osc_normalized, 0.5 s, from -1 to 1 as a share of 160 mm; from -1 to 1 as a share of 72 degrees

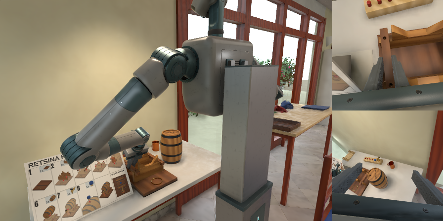R 410 -435 589, 60 54 -59, 36 -84 -40, 128. L 451 226 94, 52 0 -85, 0 -100 0, 21. Base. Camera -463 671 636, 77 -60 -21, -62 -78 -3

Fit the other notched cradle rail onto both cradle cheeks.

[0.002, 0.002, 0.000, 0.000, 0.000, 0.000, -1.00, -0.018, 0.002, -0.001, 0.000, 0.000, 0.000, 1.00, 0.000, 0.000, 0.000]
